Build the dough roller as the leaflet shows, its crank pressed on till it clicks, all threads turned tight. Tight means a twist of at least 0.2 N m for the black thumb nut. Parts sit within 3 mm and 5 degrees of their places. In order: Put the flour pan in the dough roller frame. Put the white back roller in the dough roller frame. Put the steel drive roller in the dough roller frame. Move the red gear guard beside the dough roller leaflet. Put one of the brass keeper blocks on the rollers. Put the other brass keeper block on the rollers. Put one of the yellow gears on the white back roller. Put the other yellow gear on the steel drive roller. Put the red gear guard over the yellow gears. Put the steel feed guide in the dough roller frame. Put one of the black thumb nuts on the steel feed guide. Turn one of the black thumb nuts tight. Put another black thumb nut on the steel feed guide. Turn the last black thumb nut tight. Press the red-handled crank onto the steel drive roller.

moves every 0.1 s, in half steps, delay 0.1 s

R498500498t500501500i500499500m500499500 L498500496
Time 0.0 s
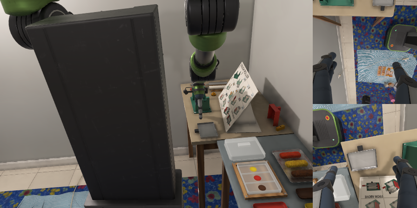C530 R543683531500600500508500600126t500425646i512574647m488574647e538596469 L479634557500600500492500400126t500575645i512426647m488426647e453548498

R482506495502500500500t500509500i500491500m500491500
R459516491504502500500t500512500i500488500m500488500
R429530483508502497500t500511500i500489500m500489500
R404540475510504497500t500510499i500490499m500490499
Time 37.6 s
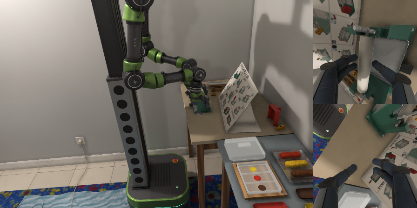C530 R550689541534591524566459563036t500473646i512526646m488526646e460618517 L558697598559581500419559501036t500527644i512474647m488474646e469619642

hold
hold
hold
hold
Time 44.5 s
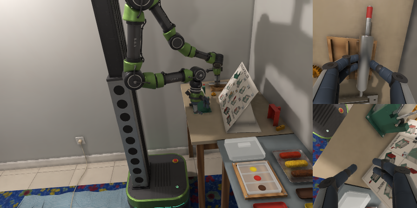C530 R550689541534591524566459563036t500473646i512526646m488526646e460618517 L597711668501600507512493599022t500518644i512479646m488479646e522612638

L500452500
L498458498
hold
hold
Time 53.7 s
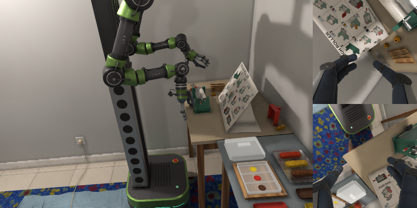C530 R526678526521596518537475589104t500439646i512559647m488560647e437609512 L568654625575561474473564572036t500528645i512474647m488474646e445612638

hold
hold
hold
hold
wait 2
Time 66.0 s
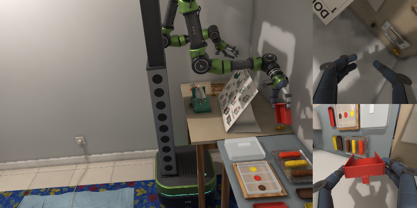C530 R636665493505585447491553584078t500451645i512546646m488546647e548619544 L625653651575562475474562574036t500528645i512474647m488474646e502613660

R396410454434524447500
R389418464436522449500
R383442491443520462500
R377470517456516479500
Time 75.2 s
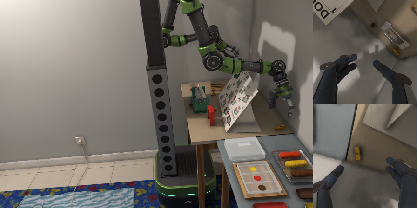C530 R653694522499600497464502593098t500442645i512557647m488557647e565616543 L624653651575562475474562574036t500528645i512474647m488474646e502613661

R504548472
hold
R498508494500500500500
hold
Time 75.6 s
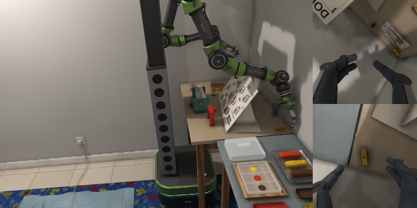C530 R655704516499600500463500593098t500442645i512557647m488557647e570614541 L625653651575562475474562574036t500528645i512474647m488474646e502613661

hold
R500502498
hold
hold
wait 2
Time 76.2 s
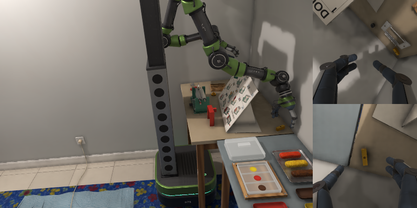C530 R655704516499600500463500593098t500442645i512557647m488557647e570614541 L624653651575562475474562574036t500528645i512474647m488474646e502613661

hold
R498502498
R496502498
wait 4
R498516498t500510501i500492500m500492500
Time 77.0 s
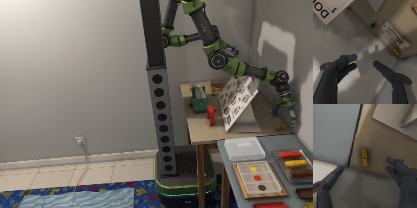C530 R654704516499600500463500593098t500442645i512557647m488557647e570614541 L624653651575562475474562574036t500528645i512474647m488474646e502613661

R496532498500500498500t500513501i500488500m500488500
R496542496t500513500i500488500m500488500
R496542496t500511500i500488500m500488500
R496538498t500511500i500488500m500488500
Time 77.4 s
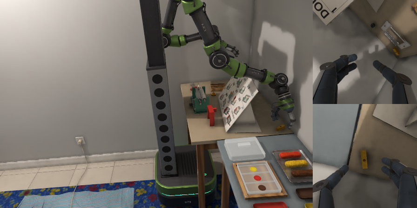C530 R654708516500600500463500593074t500455646i512545647m488545647e571614541 L624653651575562475474562574036t500528645i512474647m488474646e502613661

R496534498t500512500i500488500m500488500
R498524500t500512500i500488500m500488500
Rt500512500i500488500m500488500
Rt500504499i500497499m500497499
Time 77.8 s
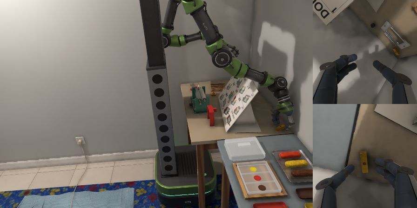C530 R654713516500600500463500593045t500469646i512531647m488531647e575612540 L624653651575562475474562574036t500528645i512474647m488474646e502613661

R496506498t500517495i500487497m500487497
Rt500502500i500498500m500498500
Rt500514496i500489498m500489498
Rt500497502i500499501m500499501
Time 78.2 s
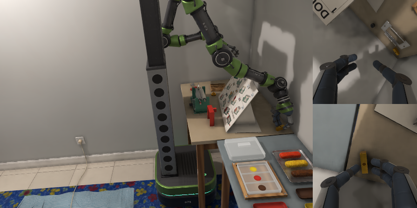C530 R654713516501600500463500593026t500479644i512523646m488523646e575612540 L624653651575562475474562574036t500528645i512474647m488474646e502613661

Rt500501502i500497501m500497501
Rt500500502i500498501m500498501
Rt500503501i500497501m500497501
Rt500505500i500496500m500496500
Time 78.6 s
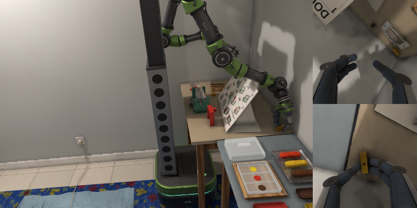C530 R654713516501600500463501593020t500482645i512519646m488519646e575612540 L624653651575562475474562574036t500528645i512474647m488474646e502613661

Rt500504500i500496500m500496500
Rt500505500i500495500m500495500
Rt500505500i500495500m500495500
Rt500499500i500495500m500501500
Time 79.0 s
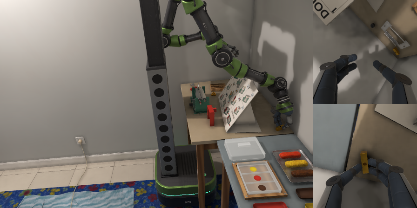C530 R654713516501600500463501593012t500486646i512515647m488515647e575612540 L624653651575562475474562574036t500528645i512474647m488474646e502613661

Rt500506497i500496498m500496498
Rt500512495i500493497m500492497
Rt500515493i500491496m500489496
hold
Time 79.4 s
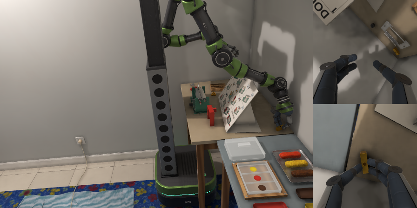C530 R654713516501600500463500593009t500487645i512514647m488514646e575612540 L624653651575562475474562574036t500528645i512474647m488474646e502613661

Ri500490496m500489496
Rt500512495i500489496
hold
hold
R496486498
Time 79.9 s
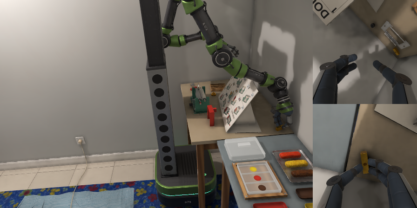C530 R654713516501600500463500593009t500488645i512514647m488514646e575612540 L624653651575562475474562574036t500528645i512474647m488474646e502613661

R498466498502502500500
R498446504504504496500
R503432508505510492500
R503440512507522481500
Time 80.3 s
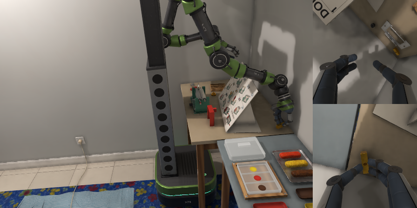C530 R654708516501600501464500593009t500488645i512514647m488514646e571614541 L625653651575562475474562574036t500528645i512474647m488474646e502613661

R503452508508536473500
R495460486504546468500
R487456463497552466500
R477448439492556467500
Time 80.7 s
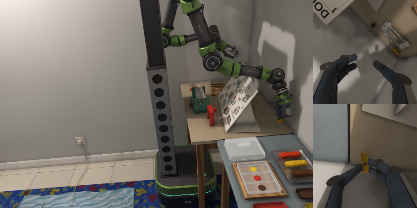C530 R655699517516599502483501598009t500488645i512514647m488514646e563616542 L624653651575562475474562574036t500528645i512474647m488474646e502613661

R473442430490556467500
R470440424488554467500
R470440424486552467500
R472438424486550467500
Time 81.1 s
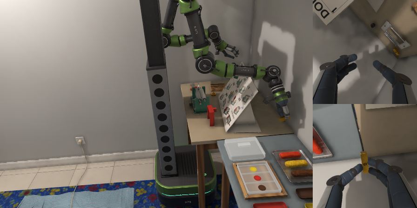C530 R651690506532594489514507599009t500488645i512514647m488514646e554619542 L624653651575562475474562574036t500528645i512474647m488474646e502613661

R472438426485550465500
R473436428485548465500
R473434430485548463500
R473432432485546463500
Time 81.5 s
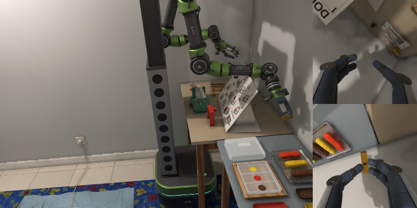C530 R647679494544585471541509591009t500488645i512514647m488514646e548620543 L624653651575562475474562574036t500528645i512474647m488474646e502613660

R473430434485546461500
R473428438487544459500
R474422444489542457500
R475418454490538453500
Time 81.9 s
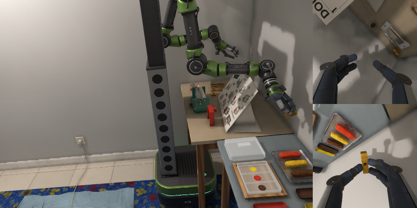C530 R643667483552572453564504577009t500488645i512514647m488514646e543620544 L624653651575562475474562574036t500528645i512474647m488474646e502613660

R475414466492536450500
R475410482496532446500
R474410498500530444500
R473418516506530443500t500511496i500488495m500488496
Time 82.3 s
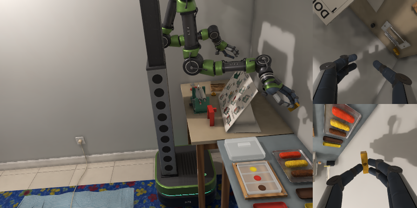C530 R640653478559554440577487563009t500488645i512514647m488514646e539620545 L624653651575562475474562574036t500528645i512474647m488474646e502613660

R474430530514530443500
R473446542520532446500
R472458550526534450500
R470468558531534454500
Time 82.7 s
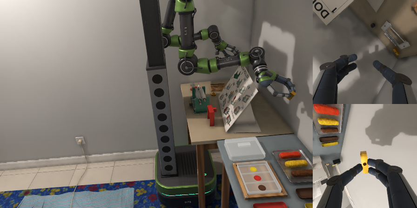C530 R636641483562540432578459548009t500487645i512513646m488513647e532620547 L624653651575562475474562574036t500528645i512474647m488474646e502613660

R471474562533534455500
R469480566535534455500
R469482566537536457500
R467484569537536457500
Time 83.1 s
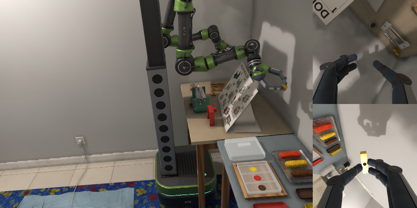C530 R631636494558537428571434524009t500487645i512513646m488513647e527620547 L624653651575562475474562574036t500528645i512474647m488474646e502613660

R469484568537536459500
R467486571537536459500
R465488571539534461500
R463494573541534463500
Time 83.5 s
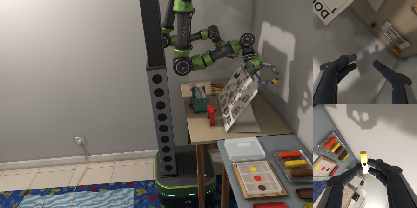C530 R626633505552539424555417495009t500487645i512513646m488513647e524619546 L624653651575562475474562574036t500528645i512474647m488474646e502613661

R459502575544534465500
R454514578544534471500
R450522580544532477500
R445530576543528485500
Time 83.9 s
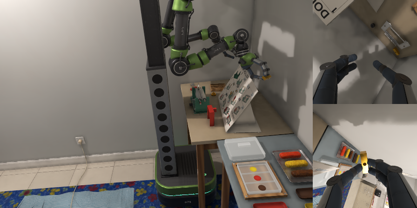C530 R620634518546547425535413467009t500487645i512513646m488513647e519619544 L624653651575562475474562574036t500528645i512474647m488474646e502613661

R443534572541524491500
R439538569540522497500
R439542565536520499500
R436544563534518503500
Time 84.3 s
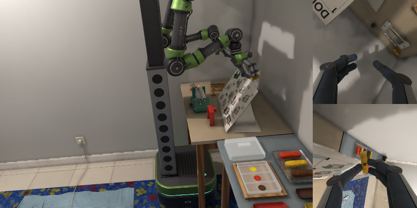C530 R610639530539561431525421444009t500487645i512513646m488513647e513617541 L624653651575562475474562574036t500528645i512474647m488474646e502613661

R434546559532516504500
R434546557533516506500
R432546557531514508500
R432546557531514508500
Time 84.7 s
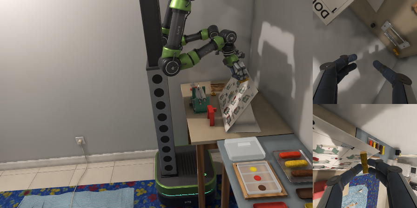C530 R600646541531573439520433429009t500487645i512513646m488513647e506615537 L624653651575562475474562574036t500528645i512474647m488474646e502613661

R432546557531514508500
R432548555531514508500
R432548555531514508500
R432548555531514508500
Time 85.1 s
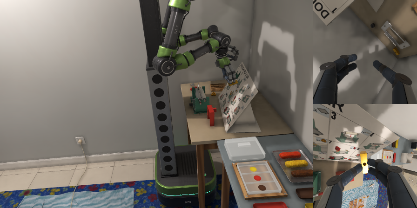C530 R589654551524583450516446417009t500487645i512513646m488513647e500612532 L624653651575562475474562574036t500528645i512474647m488474646e502613661

R432548555531514510500
R432546555531512510500
R434546555529512510500
R434546555529512508500
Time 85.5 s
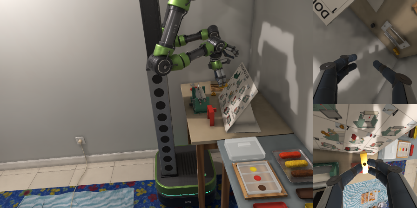C530 R578661561516591463512461409009t500487645i512513646m488513647e495608525 L624653651575562475474562574036t500528645i512474647m488474646e502613660

R434548555529512510500
R432548553531512510500
R432548553531512510500
R430548551529514510500
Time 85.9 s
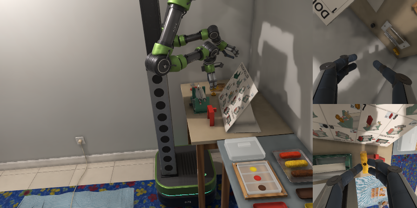C530 R567668570509597477507476403009t500487645i512513646m488513647e493604516 L624653651575562475474562574036t500528645i512474647m488474646e502613660

R429546549529514510500
R435542541525512512500
R444536530523510510500
R463524517
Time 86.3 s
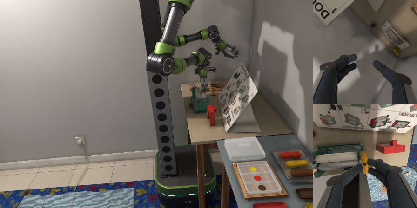C530 R556675579503600490501490400009t500487645i512513646m488513647e496601505 L624653651575562475474562574036t500528645i512474647m488474646e502613660

hold
R496506500504502502500
hold
hold
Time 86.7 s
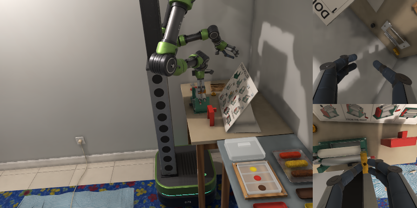C530 R552678581500600495499495400009t500487645i512513646m488513647e499599500 L624653651575562475474562574036t500528645i512474647m488474646e502613660

hold
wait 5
R504502496
R506502496
hold
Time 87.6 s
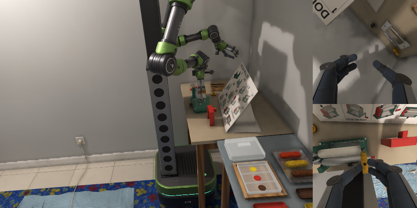C530 R552678581500600496499496400009t500487645i512513646m488513647e498599500 L624653651575562475474562574036t500528645i512474647m488474646e502613660

hold
hold
R502508494502500500500
R502514494
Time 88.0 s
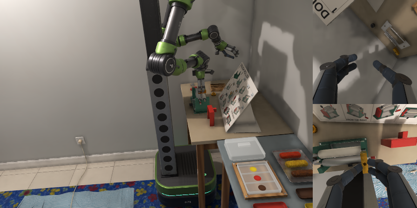C530 R553678581500600496499496400009t500487645i512513646m488513647e498600501 L624653651575562475474562574036t500528645i512474647m488474646e502613660

R502518494
R502518494502500500500
R504518496
R504516496
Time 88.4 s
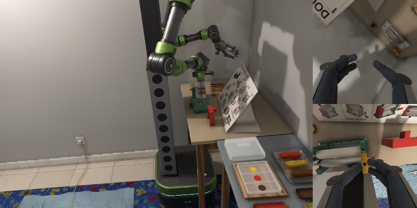C530 R553680581500600497499497400009t500487645i512513646m488513647e497600501 L624653651575562475474562574036t500528645i512474647m488474646e502613660

R504512496
hold
hold
hold
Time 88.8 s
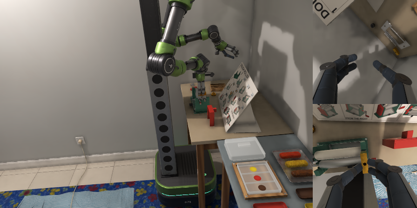C530 R553682581500600497499497400009t500487645i512513646m488513647e497600502 L624653651575562475474562574036t500528645i512474647m488474646e502613660

R502510494500500504500
R504518494501500508500
R504524494501500510500
R504524496501500510500
R502522496
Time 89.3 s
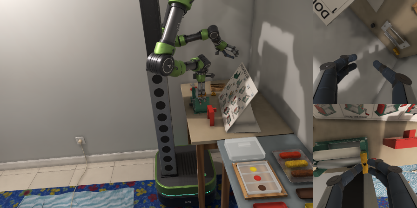C530 R553683581497600497499497400009t500487645i512513646m488513647e496601506 L624653651575562475474562574036t500528645i512474647m488474646e502613660

R504518496
R506514494
R508510493
R506506494500500496500
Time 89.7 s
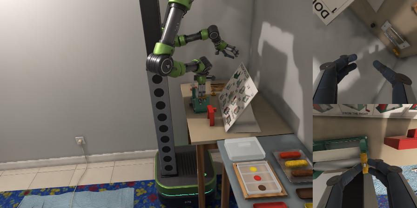C530 R553686581494600497499497400009t500487645i512513646m488513647e495602509 L624653651575562475474562574036t500528645i512474647m488474646e502613660

R506506496499500492500
R504508496499500490500
R502510496501500490500
R502514494
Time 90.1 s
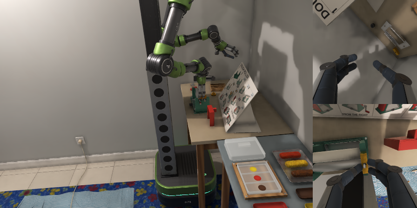C530 R553687581497600497499497400009t500487645i512513646m488513647e496602507 L624653651575562475474562574036t500528645i512474647m488474646e502613660

R500518494
R500520496500500498500
R500520498
hold
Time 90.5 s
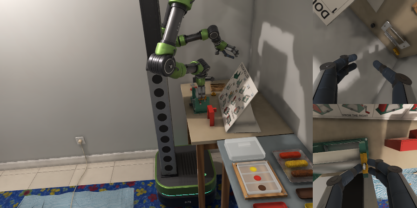C530 R553689581500600497499497400009t500487645i512513646m488513646e498601504 L624653651575562475474562574036t500528645i512474647m488474646e502613660

R504508498
Ri500490496m500488495
hold
hold
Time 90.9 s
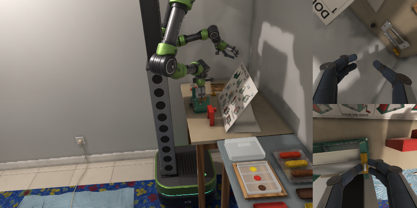C530 R553690581500600497499497400009t500488645i512513646m488513647e499602504 L624653651575562475474562574036t500528645i512474647m488474646e502613660

Rt500508497i500492497m500491496
Rt500503499i500497499m500497499
Rt500499500i500501500m500501500
Rt500497500i500502500m500502500
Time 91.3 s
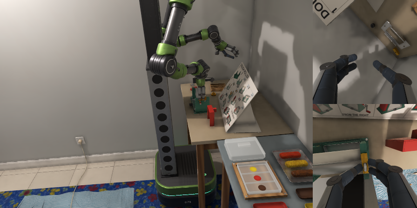C530 R553690581500600497499497400010t500488645i512514647m488515647e499602504 L624653651575562475474562574036t500528645i512474647m488474646e502613660

Rt500496501i500502500m500502500
Rt500495501i500503500m500503500
Rt500489501i500507500m500506500
Rt500488501i500505500
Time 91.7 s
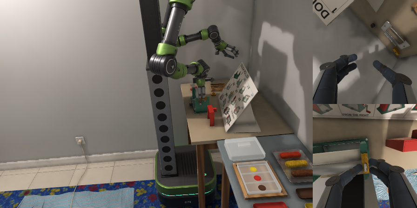C530 R553690581500600497499497400015t500486644i512518647m488518647e499602504 L624653651575562475474562574036t500528645i512474647m488474646e502613660

Rt500488501
Rt500490501
hold
Rt500494501
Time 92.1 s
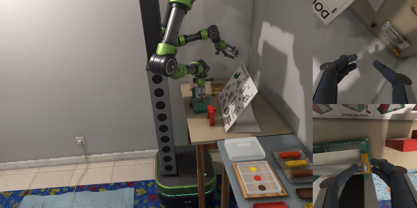C530 R553690581500600497499497400030t500475645i512522647m488522647e499602504 L624653651575562475474562574036t500528645i512474647m488474646e502613660

hold
Rt500497502
Rt500498502
hold
R500508494t500499501
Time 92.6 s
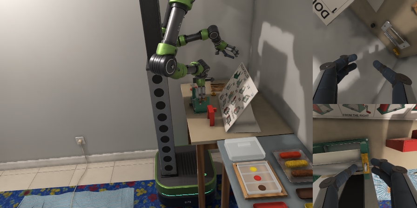C530 R553690581500600498498498400031t500474646i512522647m488522647e499602504 L624653651575562475474562574036t500528645i512474647m488474646e502613660

hold
Rt500499501
R499496492t500499501 L506508500504506506500t500509500i500491499m500491500
R497474492t500500501 L514522503515514515500t500512500i500488499m500488500
R508450493498500502500 L531544514526526526500i500490500
R526426496t500502499 L550570528535536538500
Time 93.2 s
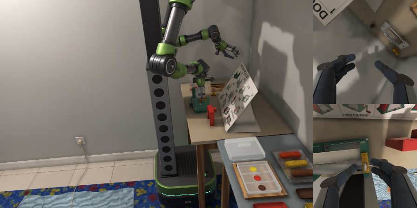C530 R552689581500600497498497400031t500474647i512522647m488522647e499601503 L625654651573564474474560576049t500534645i512467646m488468646e504614660

R548422496498500502500t500502499 L563592543537542543500
R570426497 L570604555537542543500i500499500
R576438496 L571608559535540544500
R570452495 L571608561533540542500
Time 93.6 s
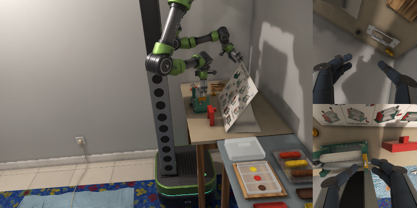C530 R558677581499600497499497400029t500476646i512522647m488522647e494602510 L633667657552582475482539590060t500539645i512462647m488462646e522619657

R550470494 L571608559533538540500
R528486494 L571608559533538540500
L568608557533536540500
R504500494 L566606557533536538500
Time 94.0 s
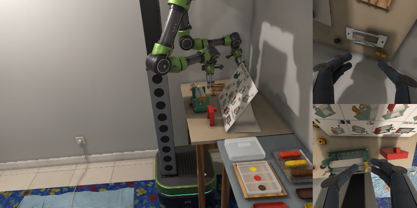C530 R567671581499600496499496400028t500476646i512522647m488522647e493606520 L644685667527595483496519598060t500539645i512462647m488462646e544620656

L558594552531534534500
R500502496 L547576543526530530500
L530552528518522521500
L515528515
